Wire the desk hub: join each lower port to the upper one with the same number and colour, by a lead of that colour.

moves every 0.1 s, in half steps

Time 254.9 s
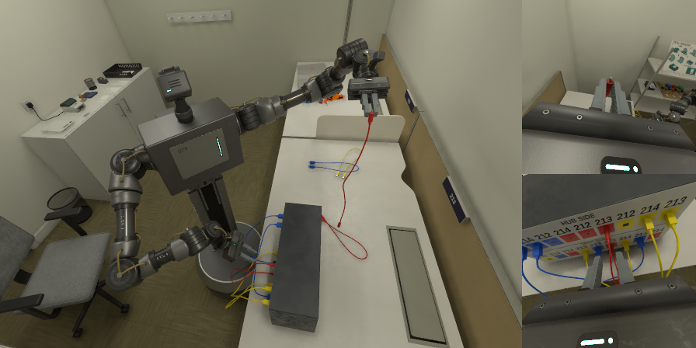C545 R472739367570570486481500402026e372691334 L567600402485523404402505517012e563628511

L361484473499516514500
L361478473501516515500
L368470474501514513500
L396446480504512511500e499454457
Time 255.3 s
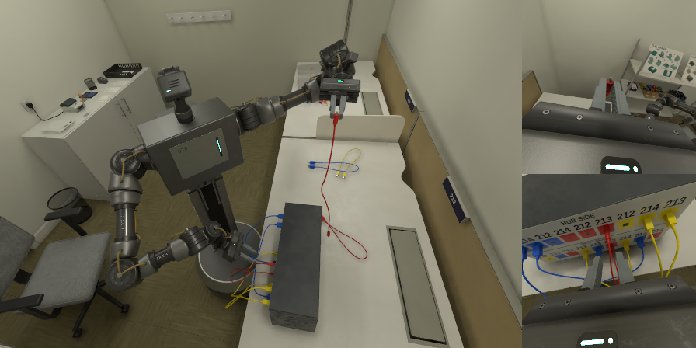C545 R472739367570570486481500402026e372691334 L541595397474522406403496526012e564626507

L428426485506512511500e494440452
L464414486506512511500
L486414487504512511500
L501416488500512510500
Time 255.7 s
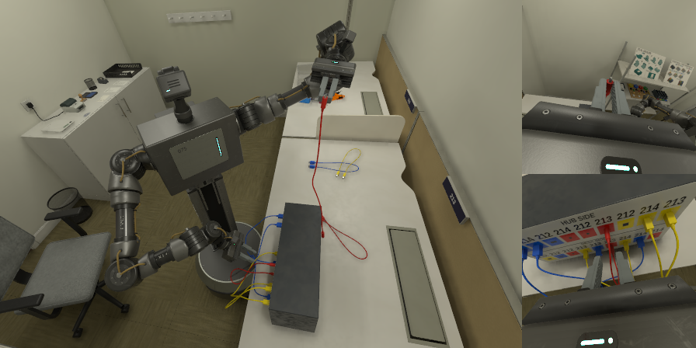C545 R472738367570570486481500402026e372691334 L534579394465523409406488533012e562614498

R502496498 L504418493498512510500
R510482490499500496500 L505424497496510509500
R523464480498498489500 L504432501494508509500
R537442469498496479500 L506466499496506509500
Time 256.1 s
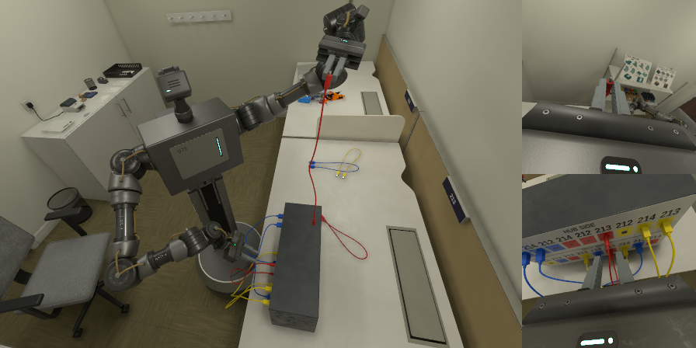C545 R475734364573567486482500402026e372691334 L535565394457518411410483540012e560606491

R549424461498494473500 L508506493499504512500
R555408454497494467500 L510556484503500515500
R555400450496494460500 L510592473505498517500
R549394451495494456500 L506624460506498520500
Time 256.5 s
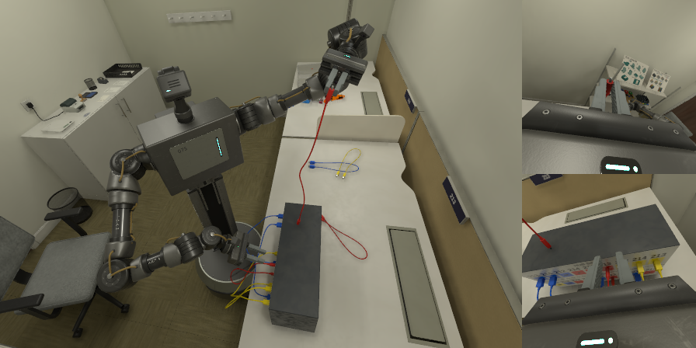C545 R485717356587548489486502401026e368690333 L536577390456516412412474539012e563614491

R543392454493494456500 L501638447506498520500e525588516
R536386456493494456500e484498499 L492644431507496516500
R531382460495494456500e492496498 L487638417507494514500
R525380460495496458500 L483630406508492510500
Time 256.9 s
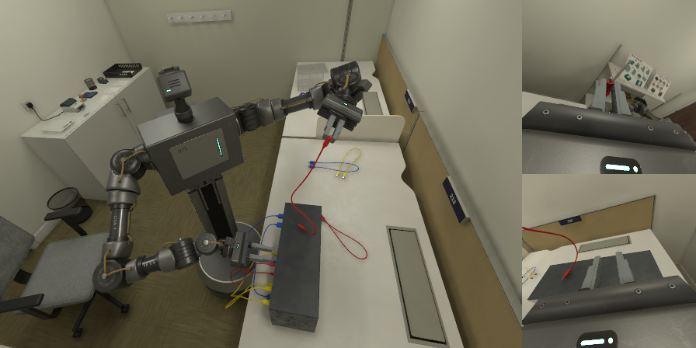C545 R492698349596524490490501401026e365690333 L536600379457515411414464536012e567629492

R520380463494496460500 L481624398509490508500
R520378465494498460500 L479620395509488506500
R521378468494498462500 L479620397509486508500
R532390472493500464500 L482620400507482514500
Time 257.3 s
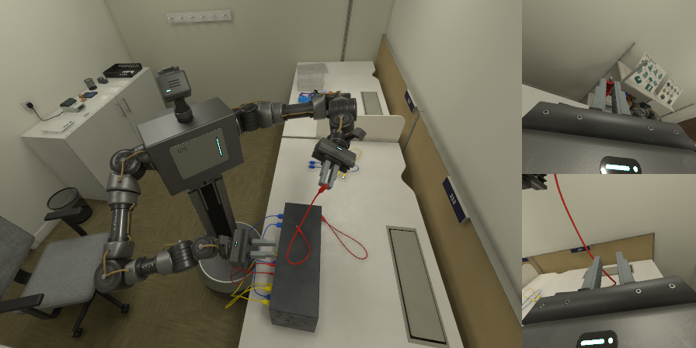C545 R497672341600496492492499400026e366689333 L531627357463519409414456526012e568637479

R546408477494500470500 L486620403506478518500
R563440485498502481500 L492614410504478519500
R571466491 L494604423502478521500e490560443
R566486496500500498500 L498582444498480520500
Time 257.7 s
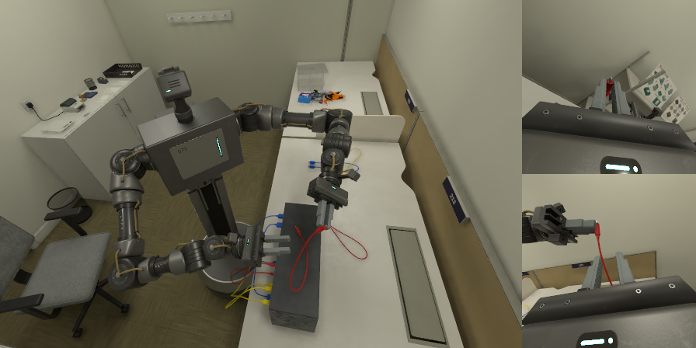C545 R509661338598485491491498400026e378688334 L529648340474517405418444513012e567649466

R553490499 L500558463497482516500
R529494500 L500528482496488509500
R510498500 L499510494
hold
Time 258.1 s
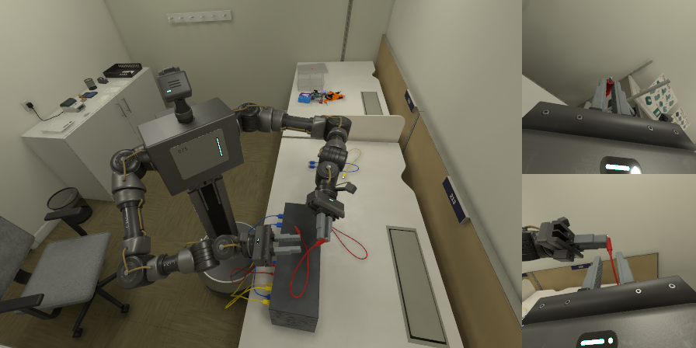C545 R514660338598484492492498400026e385687334 L530654337479513403421440509012e565655462

hold
hold
hold
hold
L498498500
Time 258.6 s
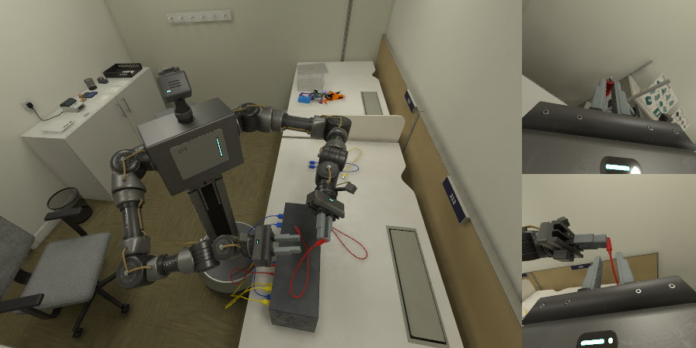C545 R514660338598484492492498400026e385687334 L530654337479513403420440509012e565655462

hold
L498498500
hold
hold
R520496500498500500500
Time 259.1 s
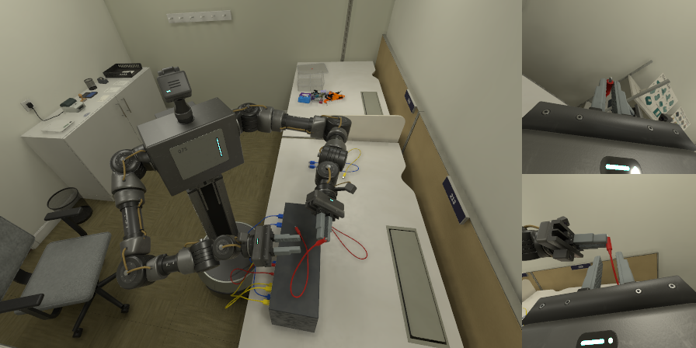C545 R514660337598484492492498400026e385687334 L529654336479513403420440509012e565655462

R541492499496500499500
R556490498496498501500
R558492496
R550494496
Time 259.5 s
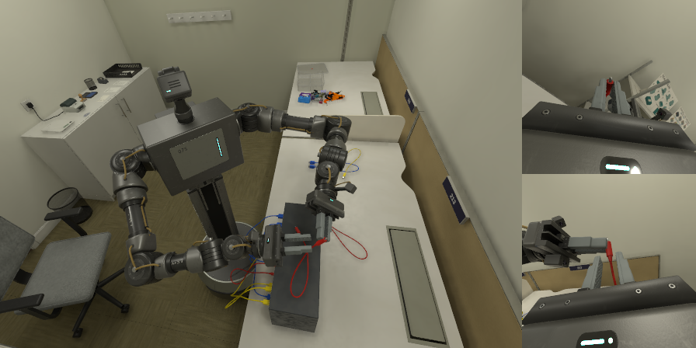C545 R523659337599485493492496400026e393684336 L530654337479513403420440508012e565655462

R539492498
R521496498
hold
hold
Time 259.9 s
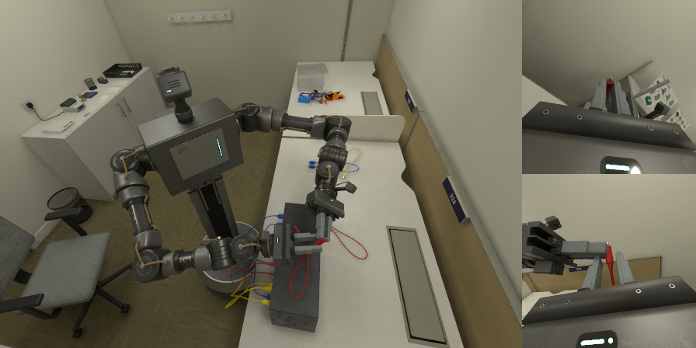C545 R529658337599485493492496400026e399683337 L529654337479513403420440509012e565655462

hold
R500498500500500500475
R500498500
hold
hold
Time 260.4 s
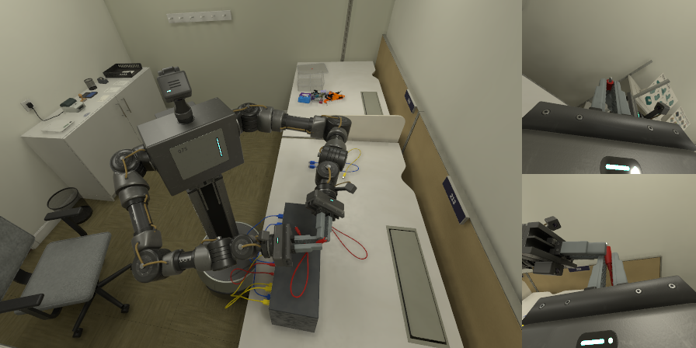C545 R529658336599485493492496400012e399682337 L529654337479513403420440509012e565655462

hold
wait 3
L500500500502500500516
hold
hold
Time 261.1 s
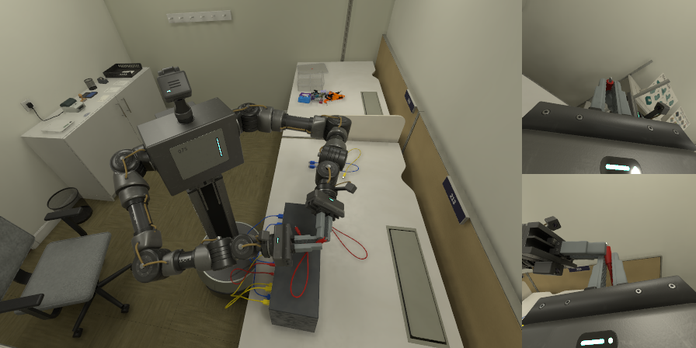C545 R529658336599485493492496400012e399682337 L530654337479514403421440508013e565655462

hold
hold
hold
L501498513
L507494536
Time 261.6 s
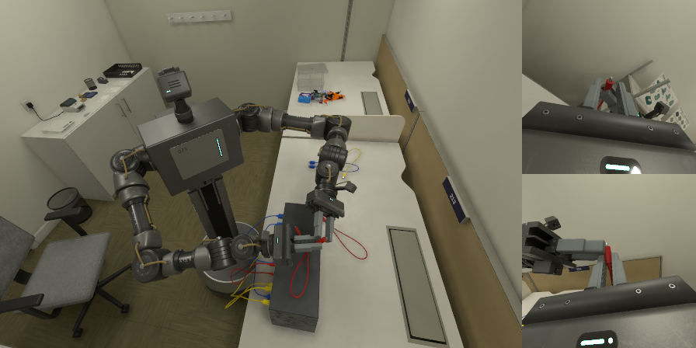C545 R529658336599485493492496400012e399682337 L530654338479514403421440508028e565655463

L513496562493506503500
L521502582484516509500
L528524588477526513500
L535548587474532515500
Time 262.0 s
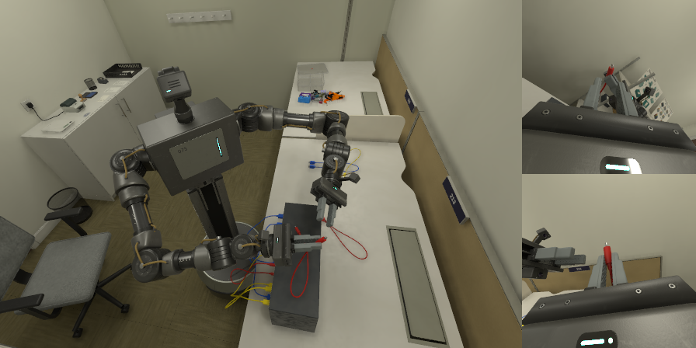C545 R529658337599485493492496400012e399682337 L534656353468503405426437523028e568659478

L533574585479534512500
L525592583487534503500
L511600582501528494500e495506560
L496604579520520484500e499482553
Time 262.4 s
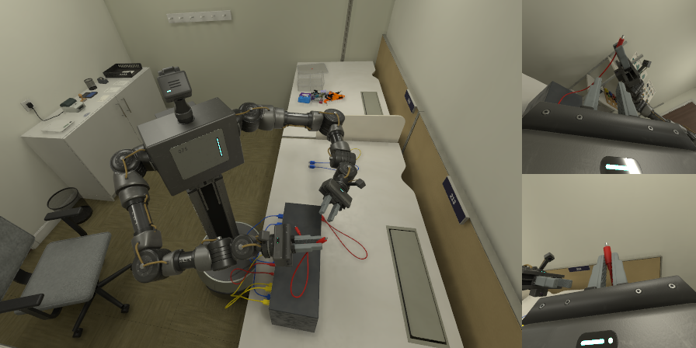C545 R529658336599485493492496400012e399682337 L538671367451496413433437540028e566666492

L481596572536512475500
L469584561550506468500
L463568551556500465500
L458556544561494464500
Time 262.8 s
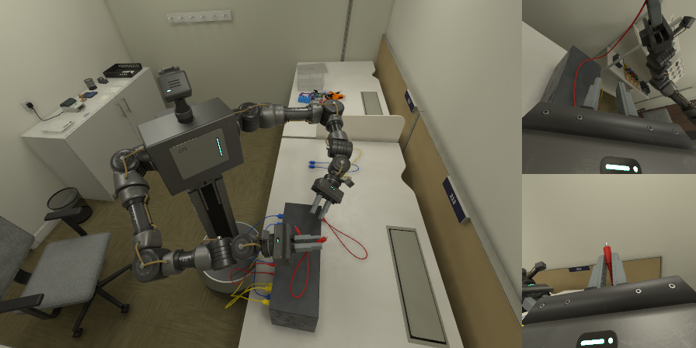C545 R529658337599485493492496400012e399682337 L533687379450530419424441526028e567658500

L457548538561492464500
L460538534562490466500
L463534531564488467500
L463530529564486467500
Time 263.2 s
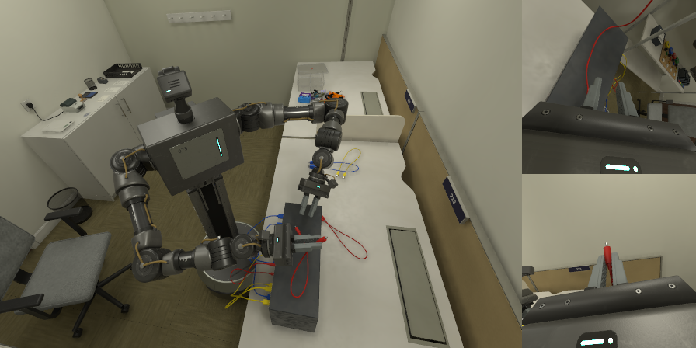C545 R529658337599485493492496400012e399682337 L526695386466569436411455499028e568650489

L466526527564486469500e490424355
L466524525563484471500e472402343
L470522524565482473500e456388343
L475522523565482473500e433382343
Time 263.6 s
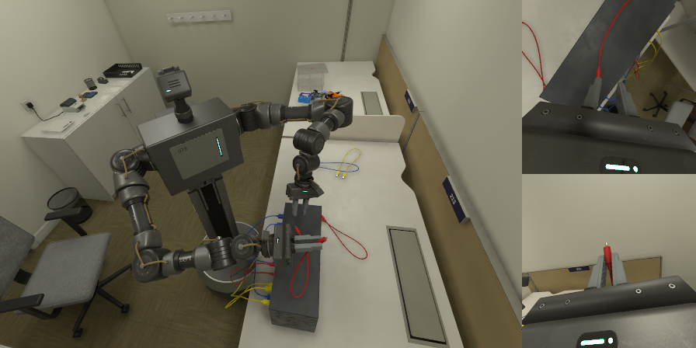C545 R529658336599485493492496400012e399682337 L519701392489596473406482473028e565633462

L483530521558484476500e429404364
L493544515545486481500e438442395
L498556510527492489500e459480432
L501558504511496496500e476498460
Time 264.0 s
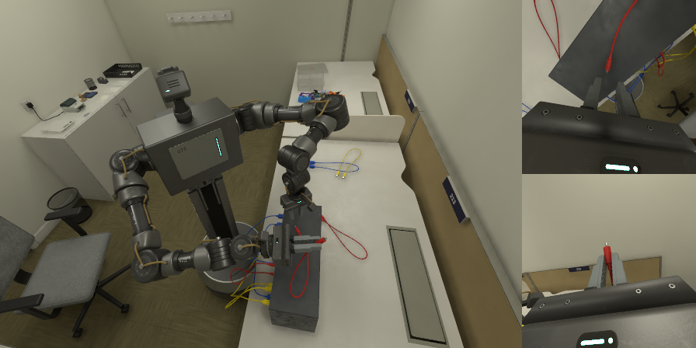C545 R528658336599484493492496400012e399682337 L517708394501600498407500463028e553620441

L502546502e490504481
L500524502e495502493
L498506500500500500500
hold
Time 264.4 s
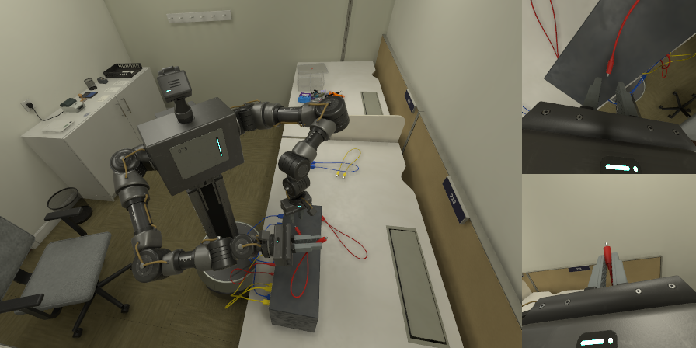C545 R529658337599485493492496400012e399682337 L518714395502600499407501463028e552621438

hold
L500524500
L500548500498500502500
L500568500
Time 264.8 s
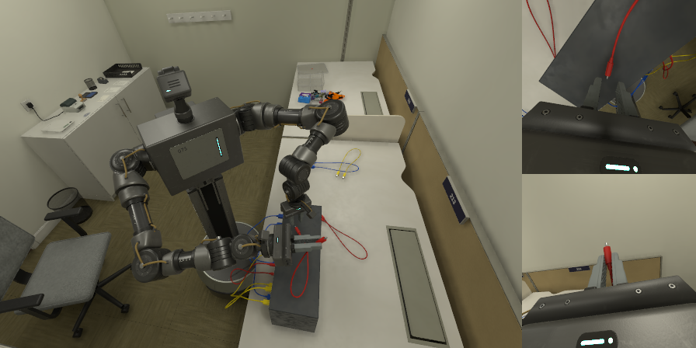C545 R529658337599485493492496400012e399682337 L517720394501600499407501463028e552624437

L500570498498502502500
L500566498
L498552498
L500530500
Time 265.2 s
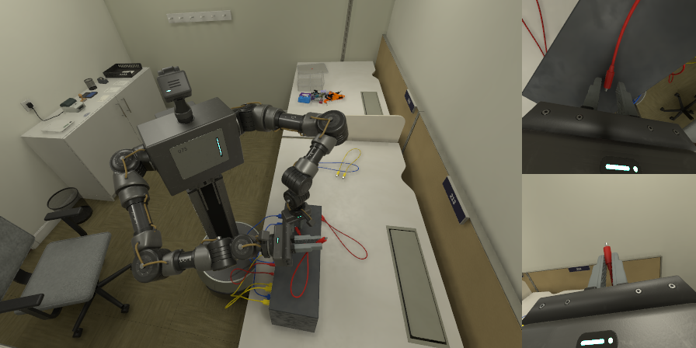C545 R529658336599485493492496400012e399682337 L518731394501600498407500464028e553633435

hold
L500502500
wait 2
L500498500500500500473
hold
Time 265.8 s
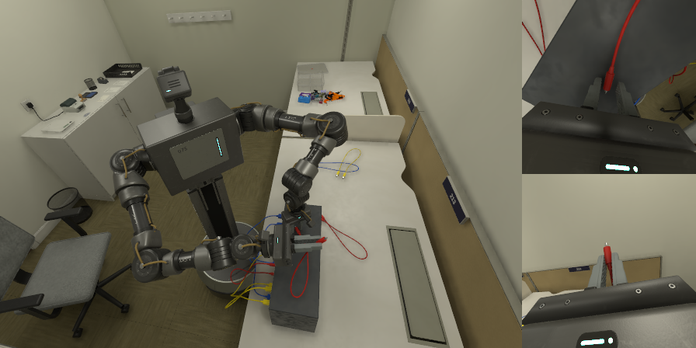C545 R529658336599485493492496400012e399682337 L518732394501600498407500464028e553634435

hold
L500500502
hold
hold
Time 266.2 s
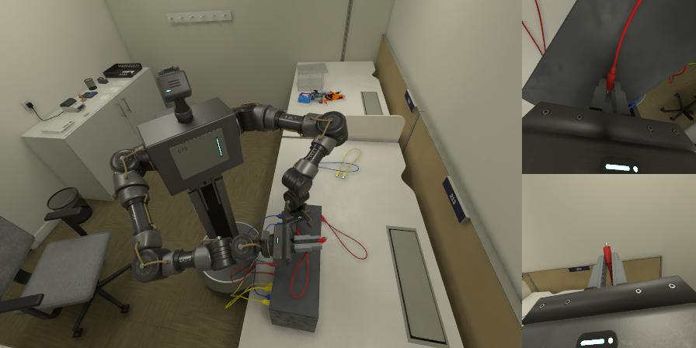C545 R529658336599485493492496400012e399682337 L518732394501600498407500464011e553634435

L500486500
L500462500
L498436500500498502500
L498420502501498504500e496440518
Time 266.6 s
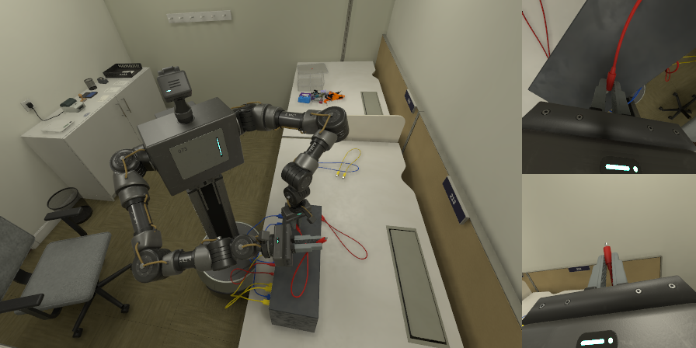C545 R529658336599485493492496400012e399682337 L518724394500600498407499463011e553630437

L493426505505492517500e509454535
L485452511508484539500
L479482522508474557500
L477498530507470565500
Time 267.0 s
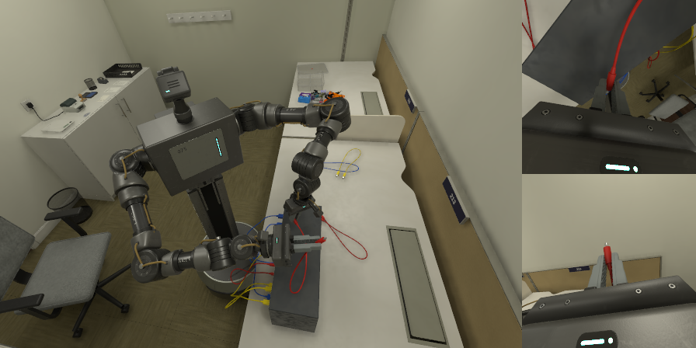C545 R528658336599484493492496400012e399682337 L515715396479598501413482454011e558627446

L474504544502468566500
L470506555498468565500
R489502506503496505500 L465508568495468564500
R476510515509490514500 L463508580491468561500
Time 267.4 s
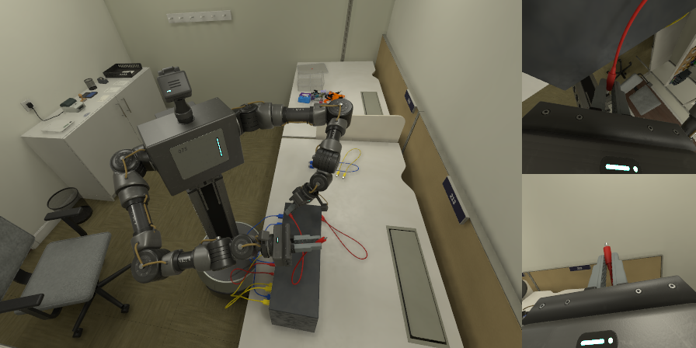C545 R528658337599487494494497400012e398682337 L509717407437577490444446437011e567641469

R462520527515482528500 L462510594488470559500e513568670
R449528538522474541500 L462508604484476554500
R437534548524470550500 L461508614483480550500
R429540554525466556500 L460506620483486543500
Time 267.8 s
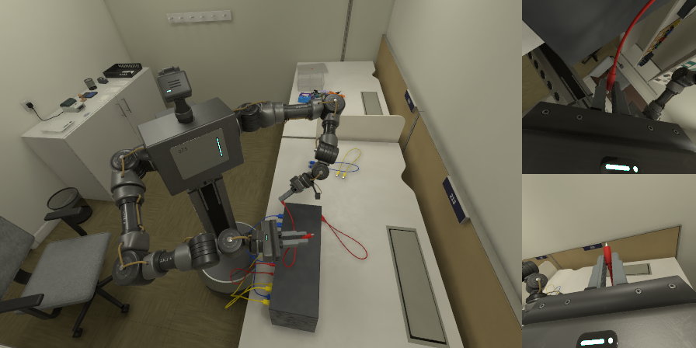C545 R520663343599509508507510401012e390674331 L503718425419553474473428437011e567653501

R429548565522464560500 L461504625482492537500
R425552572520464561500 L463502627481496533500
R423560582514466560500e499426487 L466502630482500529500
R421564592507470555500 L466500634482502525500
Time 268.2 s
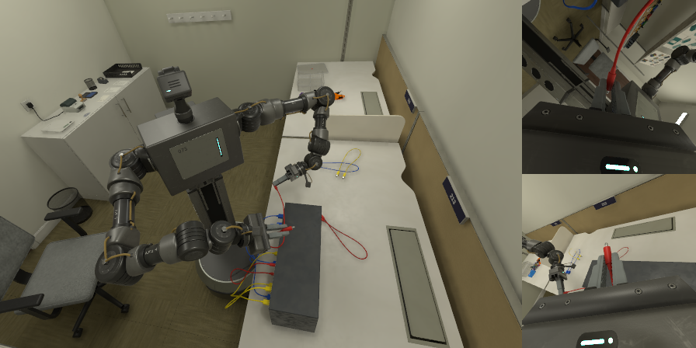C545 R504674358582545534522529407012e387660327 L495719452410528465495415447011e560654525

R424572598502478549500 L466500634481506523500
R427578601495486542500 L463500635482508519500
R436584601489496532500 L466500634484510517500
R444588599485504523500 L465498636485512515500
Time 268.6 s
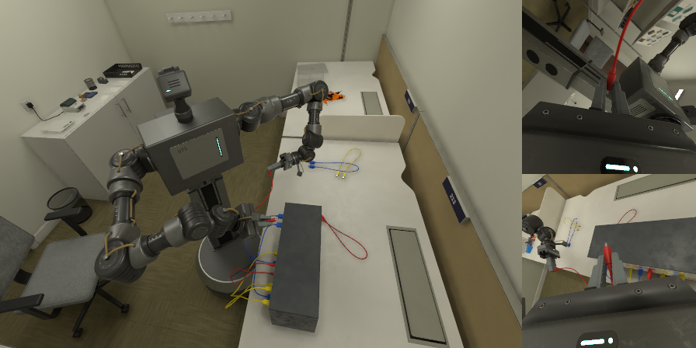C545 R491689377566565537521531407012e390656327 L488719478407512467504410457011e554650536

R451594596482512517500 L465498636485514513500
R459598589479520510500 L467498638486514509500
R468604581476526505500 L468498632488514508500
R477610571475530501500 L469500626488512508500
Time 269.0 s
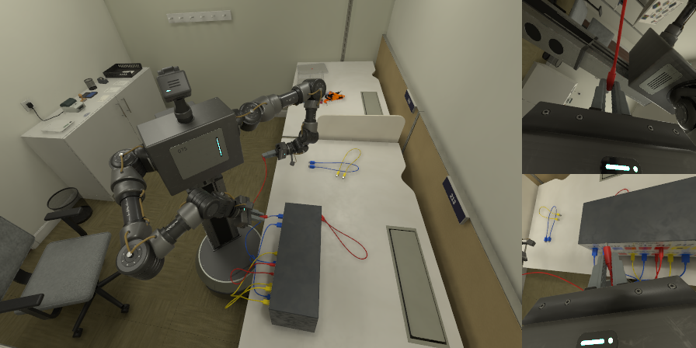C545 R483708394565574518506519402012e400661331 L482718503404503473506406466011e551647540

R486616558475532495500 L473500609491512506500
R492622545475532493500e605546575 L480500586493510505500
R502624529477530491500e587552572 L486500556
R510622512481524492500e539574555
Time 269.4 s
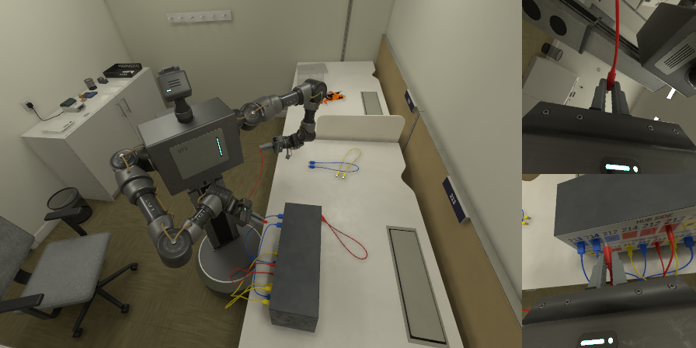C545 R482731402570571493487503401012e418671344 L478718519403500477508405469011e552648539

R512616501489516494500e483582523
R509604496495508497500e467554501 L498500498
R510588490e477518493
R514586493e501502504
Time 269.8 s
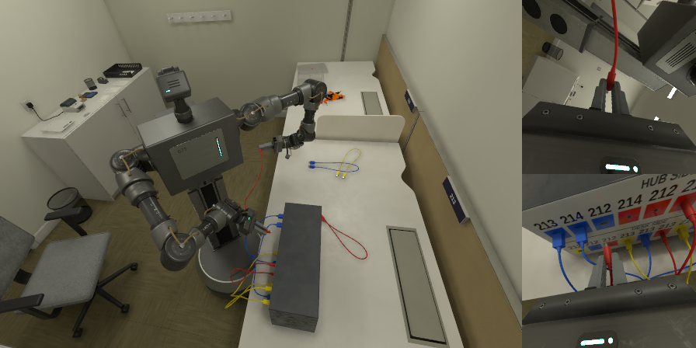C545 R484752402570570486481500402012e416682347 L478718519403500478507405469011e552649539

R520590492e519500516
R524588493e525510526
R526582493e509536526
R526570493500500500500e491554525
